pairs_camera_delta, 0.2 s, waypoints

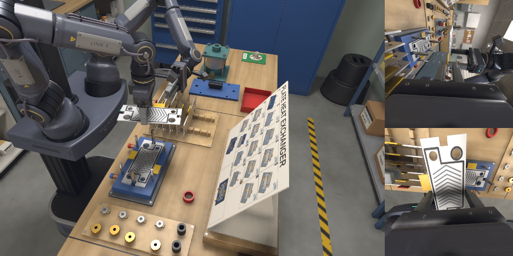R -148 -51 867, -4 74 67, -6 67 -74, 79. L -84 -124 948, -35 70 -62, 0 -66 -75, 16. Base. Camera 756, 4 -74 -67

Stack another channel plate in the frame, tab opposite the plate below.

R: position x=-4 y=+24 z=-9 rotation rx=+0.6 ry=-11.5 rz=-10.4 grip=-10 | L: position x=+6 y=+6 z=+10 rotation rx=+9.6 ry=+11.6 rz=+4.2 | base forward=+0 left=+0 turn_left=+0.0
